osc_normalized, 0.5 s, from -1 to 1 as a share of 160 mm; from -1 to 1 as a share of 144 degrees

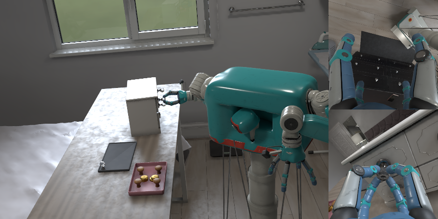R -196 -671 177, 64 -77 0, -20 -16 -97, 21, tips 0 -17 123, 17 0 122, 0 17 122, -17 0 122. L 372 256 273, -1 2 -100, 0 -100 -2, 126, tips 0 73 123, 73 0 123, 0 -73 123, -73 0 123. Base. Camera 1484 622 1065, -72 -56 -41, -57 81 -11

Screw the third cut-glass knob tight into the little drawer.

[0.001, 0.007, -0.004, 0.142, -0.174, 0.000, 0.68, 0.000, -0.063, 0.025, 0.077, 0.000, 0.035, 0.000, 0.090, 0.042, -0.086, 0.000, 0.039, 0.000, 0.000, 0.000, 0.000, 0.000, 0.000, -1.00, 0.000, 0.000, 0.000, 0.000, 0.000, 0.000, 0.000, 0.000, 0.000, 0.000, 0.000, 0.000, 0.000, 0.000, 0.000]
